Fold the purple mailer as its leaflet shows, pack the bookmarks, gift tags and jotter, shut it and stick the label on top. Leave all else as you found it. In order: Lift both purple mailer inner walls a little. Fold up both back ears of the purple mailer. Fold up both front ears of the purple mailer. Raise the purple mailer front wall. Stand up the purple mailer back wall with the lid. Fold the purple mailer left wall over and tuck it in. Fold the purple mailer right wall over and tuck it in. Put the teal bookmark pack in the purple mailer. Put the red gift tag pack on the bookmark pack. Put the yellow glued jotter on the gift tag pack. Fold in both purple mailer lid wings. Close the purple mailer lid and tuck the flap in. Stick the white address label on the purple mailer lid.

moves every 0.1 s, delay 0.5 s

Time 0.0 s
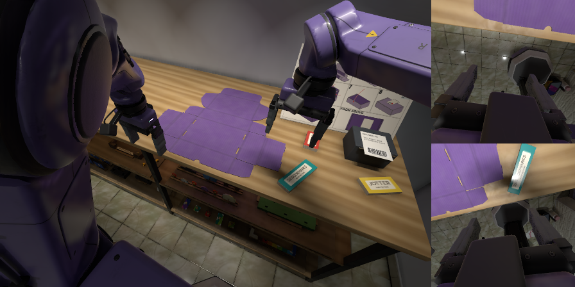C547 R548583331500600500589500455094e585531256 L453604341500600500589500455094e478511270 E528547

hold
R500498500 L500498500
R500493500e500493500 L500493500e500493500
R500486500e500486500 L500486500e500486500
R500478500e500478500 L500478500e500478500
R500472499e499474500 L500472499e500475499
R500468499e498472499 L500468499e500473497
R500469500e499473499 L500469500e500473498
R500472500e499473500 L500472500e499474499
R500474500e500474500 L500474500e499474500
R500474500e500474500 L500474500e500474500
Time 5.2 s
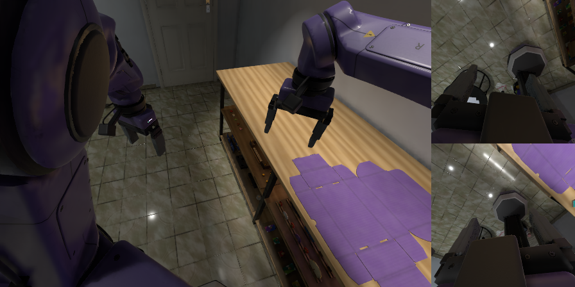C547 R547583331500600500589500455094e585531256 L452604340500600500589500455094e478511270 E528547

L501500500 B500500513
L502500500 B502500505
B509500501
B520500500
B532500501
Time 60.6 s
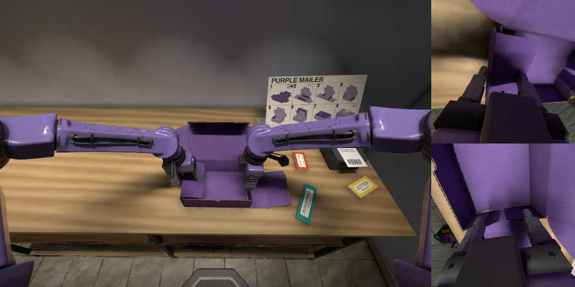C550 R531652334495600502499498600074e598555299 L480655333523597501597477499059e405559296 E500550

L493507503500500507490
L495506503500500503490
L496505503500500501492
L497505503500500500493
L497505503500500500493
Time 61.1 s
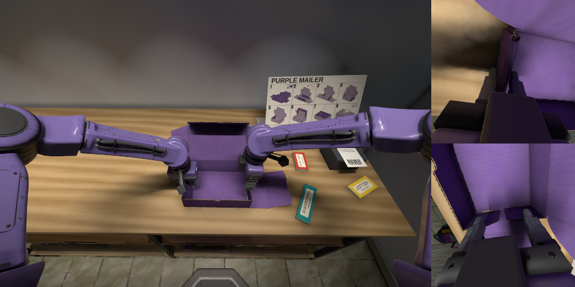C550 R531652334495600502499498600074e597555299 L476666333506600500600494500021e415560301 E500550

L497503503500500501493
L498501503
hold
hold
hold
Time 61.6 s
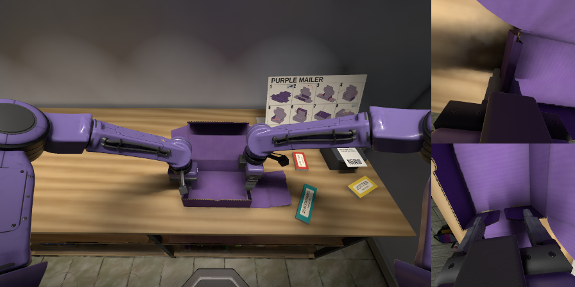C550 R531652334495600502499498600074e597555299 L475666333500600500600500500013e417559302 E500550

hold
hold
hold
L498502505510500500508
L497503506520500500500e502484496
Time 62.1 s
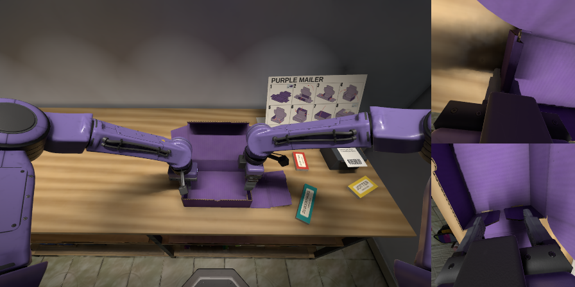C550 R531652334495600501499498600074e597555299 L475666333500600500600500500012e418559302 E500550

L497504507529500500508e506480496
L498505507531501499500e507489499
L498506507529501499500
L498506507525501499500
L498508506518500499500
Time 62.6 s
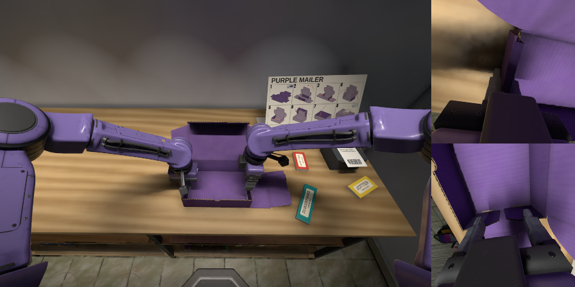C550 R531652334495600501499498600074e597555299 L475666333500600503600501500013e418558302 E500550

L498509505514500499500
L498510504
L497510503508501500500
L497511501
hold
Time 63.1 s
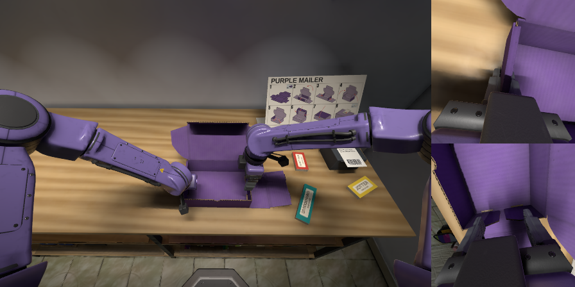C550 R531652334495600501499498600074e597555299 L475667336500590543600501499013e421555302 E500550

L497511501
R501511502 L497511501505501500490
R502507502498501501500 L498510501
R505502501498504501500 L498508501
R515496500497515502500 L498507501
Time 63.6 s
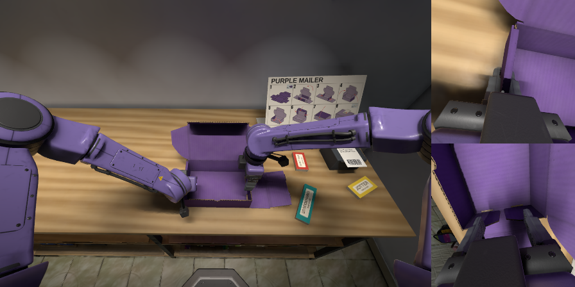C550 R531652334495600502499498600074e597555299 L475667337500586551600500500014e420556302 E500550

R527491499496529504484e525492481 L499505501
R539487497495542505500e535491472
R547486496495551505470e541492465
R553492496495555503500
R556499498496557500484
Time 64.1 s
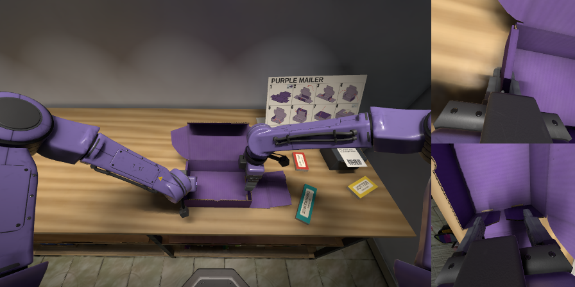C550 R531652333495600501500499600075e598555298 L475667337500586551600500500013e420556302 E500550

R558508499496557496500 L498506501
R558513499496556493489e511491482
R556517500496553492500e506494489
R549521500496547492489e501497496
R534529500497533494500
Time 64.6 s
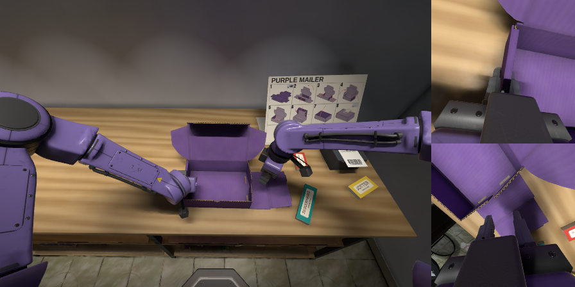C550 R548647332488599500556506583037e611551287 L475666336501585552600500499013e420556301 E500550

R517537500498519496500
R505539500
R499536501
R498524501
hold
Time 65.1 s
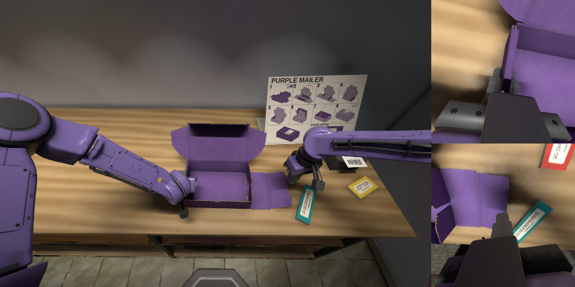C550 R572652331497600501599503516000e617548278 L475666336501586552600500499013e420556301 E500550

hold
hold
R495499499500501502500
R490497498500501505500e508504494
R485490498501501512500e520509483
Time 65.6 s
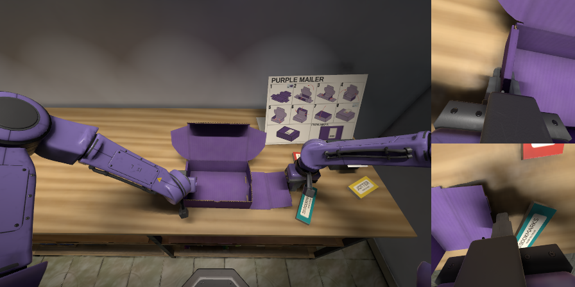C550 R576667331500600500600500499000e613552285 L475666336501586551600500499013e420555301 E500550

R484483499501500520500
R481478500501500527500
R478476500500500531500
R474471501501500530500
R471467501501500526500 L498506501504499500500
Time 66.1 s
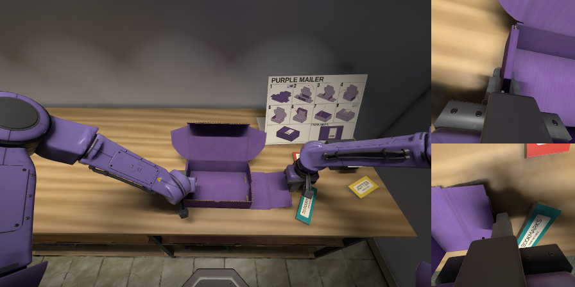C550 R574667331498600500600502499000e613553285 L475666336501586551600500499013e420555301 E500550

R466463502
R462464502500500505500e496489503
R458467502500500496500
R456473502499500491510
R453481502499500489507
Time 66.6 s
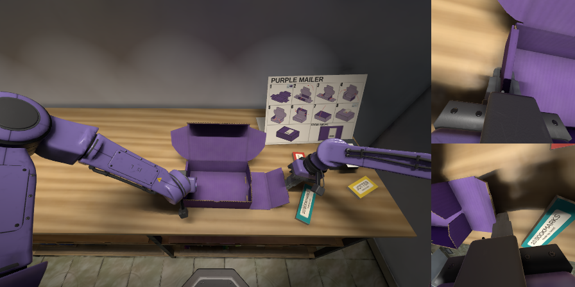C550 R567658330463593500593537499000e627562272 L475666336501586551600500498013e419556301 E500550

R452490502499500488522
R453502502500500487500e449470539
R457513502500500488530
R467523501500500490500
R477530501500500493511
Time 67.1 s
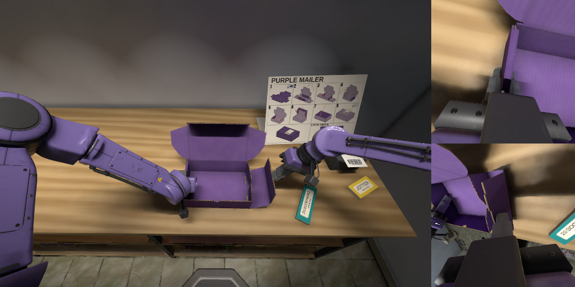C550 R551643331456590501590544499000e624557273 L475666336500586552600500499013e420556301 E500550

R486532500500499495500
R491532500
R495531500
R499532500500500498494e488515513
R505531501499500493500
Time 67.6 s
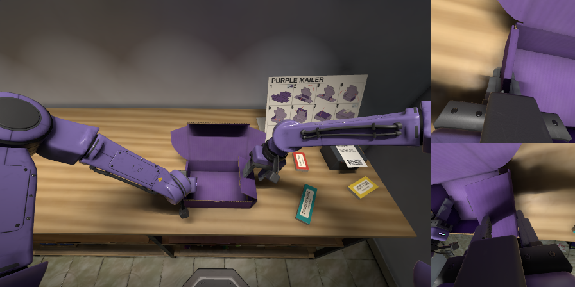C550 R533644331473596501596527498048e603544289 L475666336501586552600500499013e420556301 E500550

R508530501499500487482
R511524501500500483500
R509519501500500483490
R510511501500500488482 L499505502
R508507501500500494472
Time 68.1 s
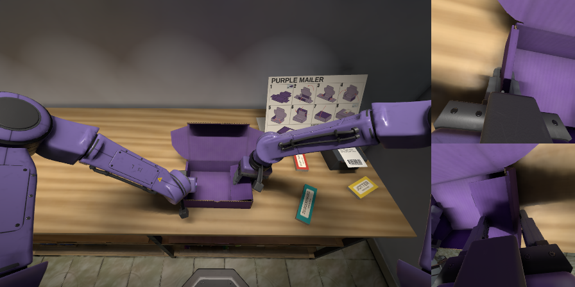C550 R528657331477597501597523499054e593548297 L475666336501586551600500499013e420556301 E500550

R505505501500501498500
R502503501
R501502501
R501500501
R501499501
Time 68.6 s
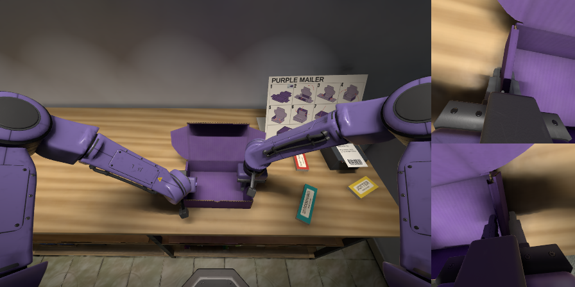C550 R532666331498600500600502499021e580547302 L475666336501586551600500499013e420555301 E500550

hold
hold
hold
hold
hold
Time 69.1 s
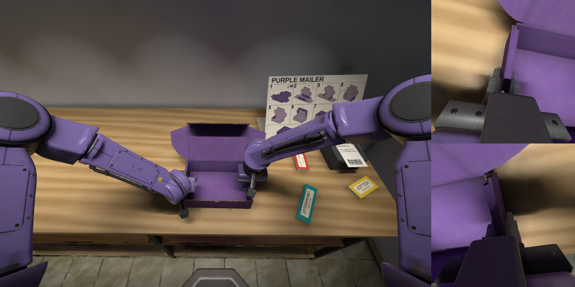C550 R533666331500600500600500499013e579547301 L475666336500586551600500499013e420555301 E500550

hold
hold
R500502504510500500508e485487497
R500503506520500500500e458472491
R500503506525500499508e433465485
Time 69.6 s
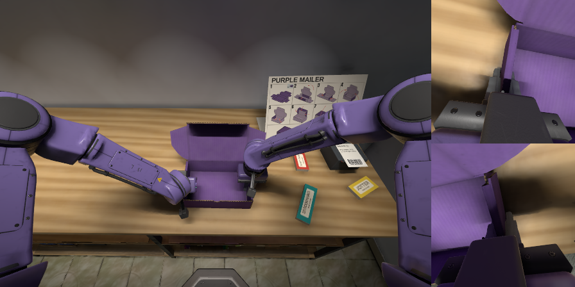C550 R533666331500600500600500499012e578547301 L475666336501586551600500499013e420555301 E500550

R501503504522500499500e433474485
R502504501517500499500e460490492
R502505501516500500500e497505503
R501506503518500500500e525519513
R501506506520500500500
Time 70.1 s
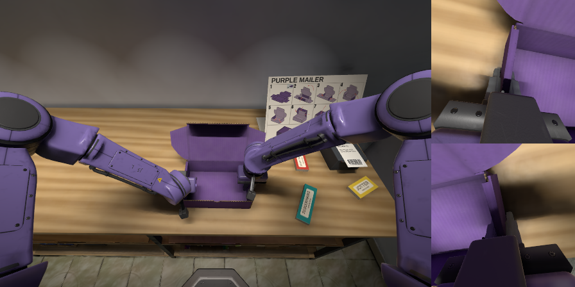C550 R533666332500599510600500499014e574543300 L474666336500586551600500499013e420556301 E500550

R501507506517500500500
R501509506514500500500e520525513
hold
hold
R501510502506500500500
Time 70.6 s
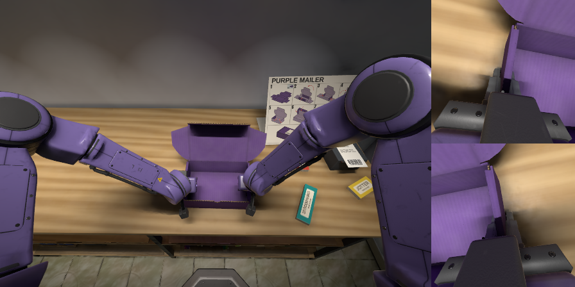C550 R534667333501592539600499499013e562538298 L475666336501586551600500499013e421556301 E500550

hold
hold
hold
hold
L500501502500500500500
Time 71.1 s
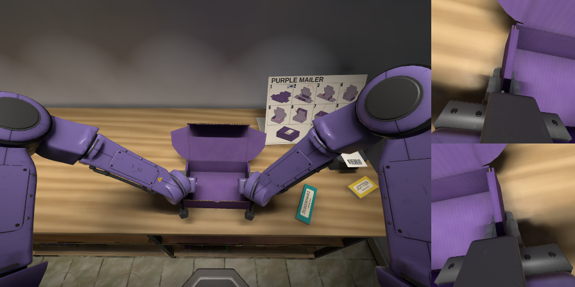C550 R533667335500587550600500498014e568543301 L475666336501586551600500499013e420556301 E500550

hold
hold
hold
L500501501500500500500
hold
hold
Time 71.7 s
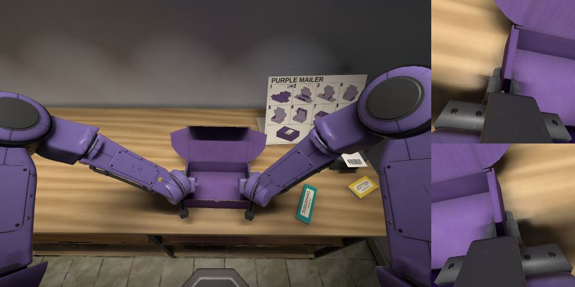C550 R534666335500586551600501498014e569543301 L475666336501586551600500499013e420556301 E500550

hold
R501510501505500499514 L500501502500500500515
L500503502502500500500
R502509501 L499505503504500500500
R502505500503500499500 L498500502500500501500
R501499500500500499500 L497492499493500501500
R502491499494500499500 L497482498484500501500
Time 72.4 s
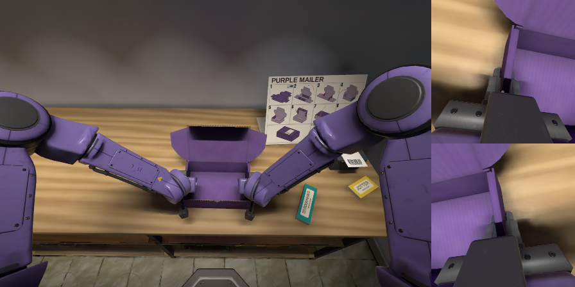C550 R534666335500586551600501498016e569543301 L475666336501586550600500499015e420555301 E500550

R501483498488500499500 L499471498477500501500e495470485
R501476497483500499503 L501465496472500500503e490478486
R499474498483500500500 L501467496474502499500e483490489
R497475500485501502500e496478483 L499473499479506497500
R497478501485501502500e531494496 L497479501483509497500
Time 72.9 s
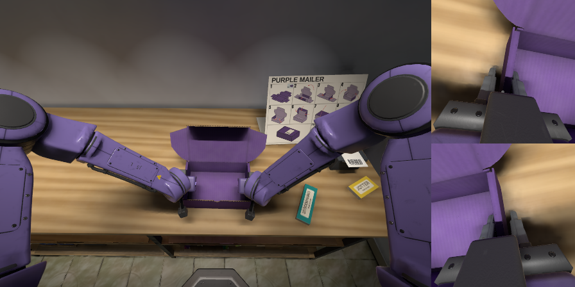C550 R534666334500587549600501499028e568542300 L474665335500588547600501499028e420554300 E500550

R500481498484501502500e550505503 L496482503486511497500
R502482496483500502500 L496482503487511497500
R506482494484501502500 L493480504488514496503
R520478489485505501503 L484475509488528490500
R538476483488511501517 L473469516489544482506
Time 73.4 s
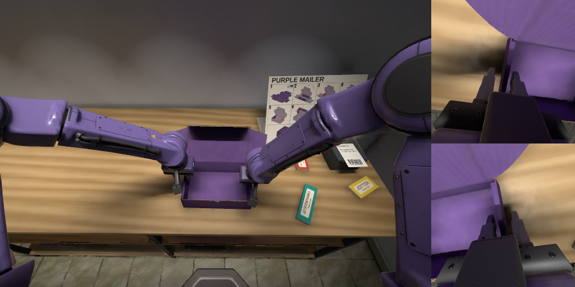C550 R534656333502596528600499498031e561530291 L474652335502599515600499495031e416546295 E500550

R556477477492516501500e549489468 L466466524491555474500e463538490
R566483474496519500517e549487460 L466467529495558469506e475541496
R572496475498520500500 L474474539503551460500
R573508478499519500503 L484483547509542452508
R569518482499518499500e532504474 L490490550511531450500
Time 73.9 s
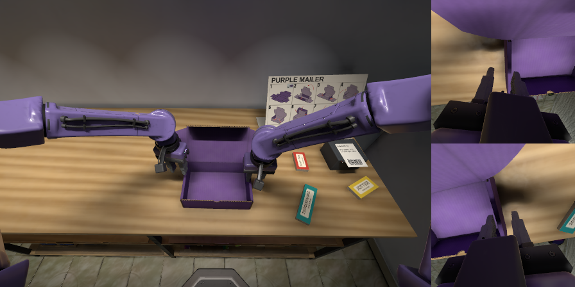C550 R538648331500600505600500494046e580532291 L469643336511599494595488470039e406550292 E500550

R564523484500516499500 L493494546511523454506
R554527488500514499500 L496497533508515467500
R543530490500511499500 L499499518505507482500
R528525493500507499500 L501500506502502493500
L501500501
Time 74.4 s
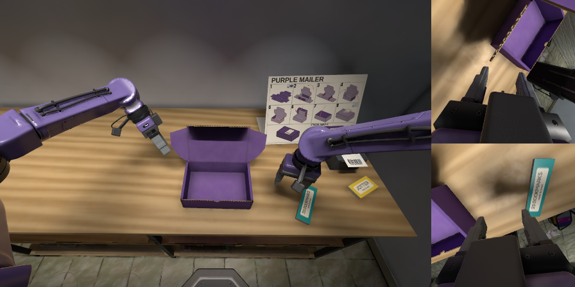C550 R566644322499600500595501468068e601528277 L458630352549582473531454417053e397568291 E500550

hold
hold
R501500500
hold
hold
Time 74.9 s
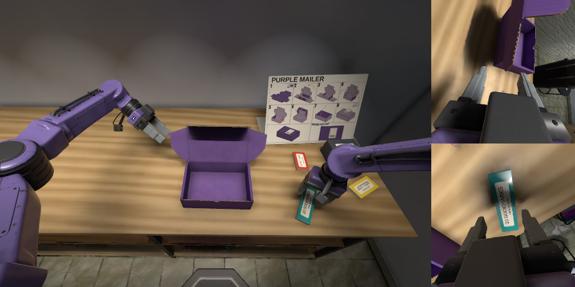C550 R585655317499600500588501452068e609532272 L456629362571562469498456410059e405580297 E500550

L500500499
L500499498
R500500500 L500499497
hold
L500500499
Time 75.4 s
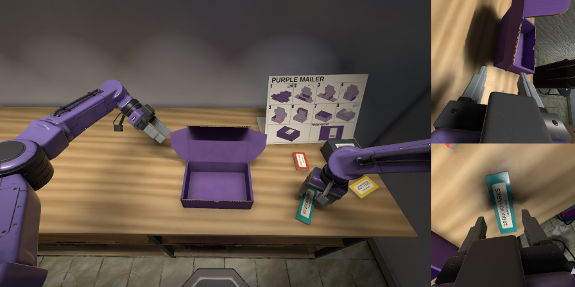C550 R586655317500600500588500452068e610533273 L456629362572562469499456410059e405580297 E500550

hold
hold
R500510500
R500520500e499511515
R500528500e497515521
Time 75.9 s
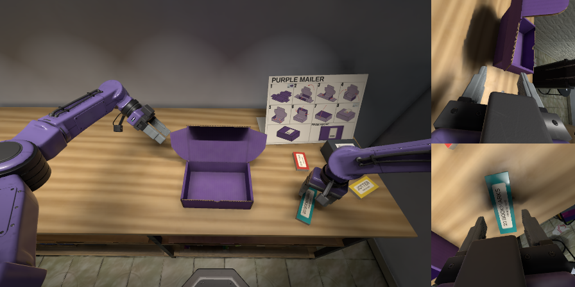C550 R587655317500600500588500452068e610533273 L457629362572562469499456410059e404580297 E500550

R500530501500500500497e496517522
R500526500e495515519
R499520500e496512515
R499512500
hold
hold
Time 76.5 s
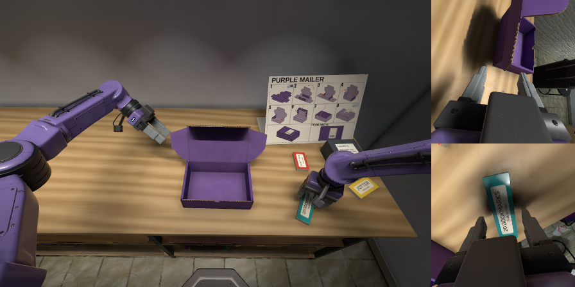C550 R587662317500600500588500452065e609536277 L457629362572562469499456410059e404580297 E500550

R501500500500500500495
hold
R500499500500500500472
hold
hold
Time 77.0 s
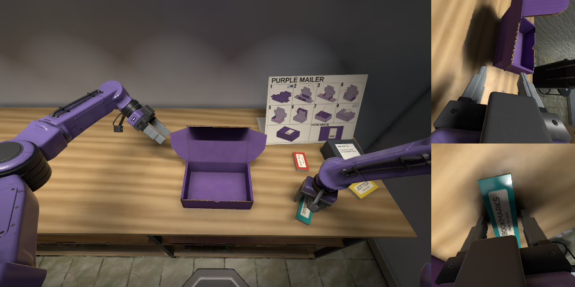C550 R586669317500600500588500452065e607541283 L457629362572562469499456410059e404580297 E500550

R500500500
hold
hold
R498487500500498500500
R495474501500493500500
R485462503500479500500e508484476
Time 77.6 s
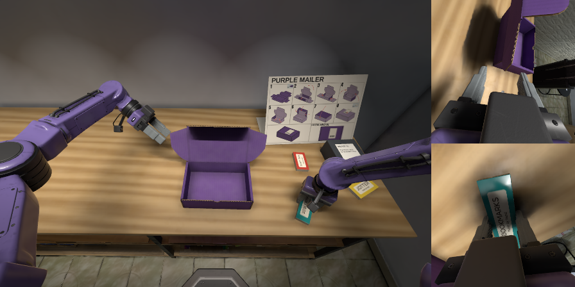C550 R586669317500600500588500452045e608540283 L457629362572562469499456410059e404580297 E500550

R475459504500464500500e510489477
R465462507500450500500e509496485
R459468509500441500500e506502495
R456473510500436499500e503507504
R455475510500435500500e499508509
R452477510500437500500e495508514
R447480509500441500500e487507521
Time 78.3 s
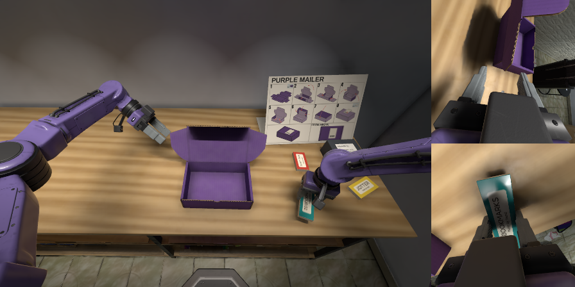C550 R582658318500600500596500471045e610536276 L457629362572562469499456410059e404580297 E500550

R438488509500448500500e475507530
R430496509500455500500e463507537
R424502509500461501500
R421504508500464501500
R420506509500469501500e445515536
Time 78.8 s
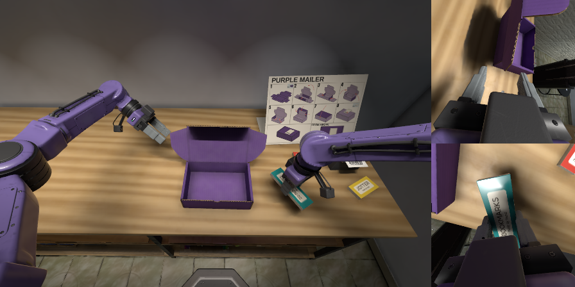C550 R564646322500600500581500559045e610537277 L457629362572562469499456410059e404580297 E500550

R422508509500475501500e443518532
R428510510500484502500e445519526
R438510510e451517519
R459507507501498501500e467512511
R480504504
